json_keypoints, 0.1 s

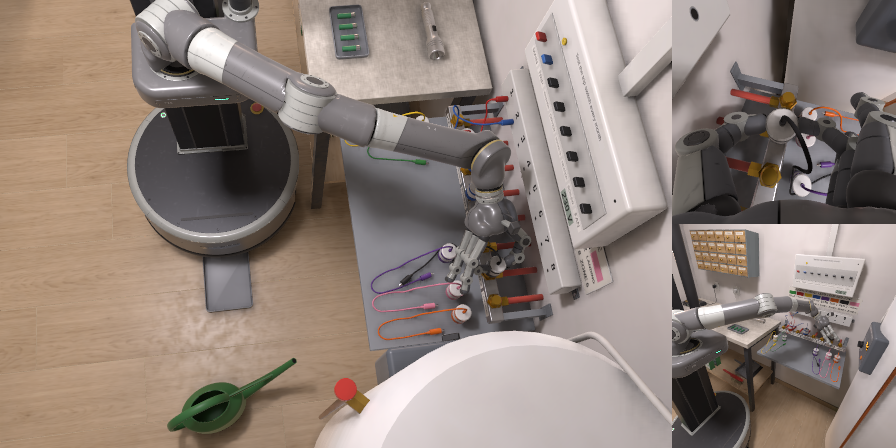R 639 687 168, 75 13 -64, 20 -98 4, 32, tips 0 -31 158, 30 95 176, 0 24 160, -30 102 174. Base. Camera 955 191 1597, -30 9 -95, 11 99 6
{"arm": {"points": [548.3, 671.7, 245.5, 633.6, 713.2, 167.4, 644.1, 661.8, 169.3], "thumb": [0.0, -31.5, 158.4], "index": [30.3, 95.2, 175.8], "middle": [0.0, 24.3, 159.9], "ring": [-30.3, 102.2, 173.8]}, "base": [0.0, 0.0, 0.000]}

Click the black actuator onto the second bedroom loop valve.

{"arm": {"points": [551.6, 672.2, 238.3, 638.4, 706.5, 160.5, 646.0, 669.6, 161.9], "thumb": [0.0, -11.4, 148.3], "index": [30.3, 95.4, 175.7], "middle": [0.0, -8.3, 141.4], "ring": [-30.3, 107.8, 169.4]}}
